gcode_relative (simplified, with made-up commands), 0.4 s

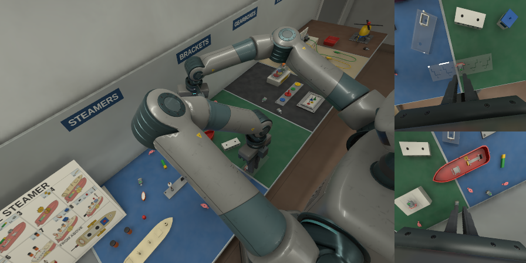R 727 -26 130, 22 6 -97, 54 82 17, 13. L 352 -8 58, -6 0 -100, -5 -100 1, 17. Base. Camera 173 387 786, 51 -40 -76, -70 -70 -11

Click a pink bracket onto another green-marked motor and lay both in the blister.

T1 G91 G1 X30.8 Y-18.9 Z-41.3 A0.0 B-0.4 C0.0 S12.7
T2 G91 G1 X23.2 Y105.2 Z29.2 A-0.4 B-2.4 C-29.1 S43.5
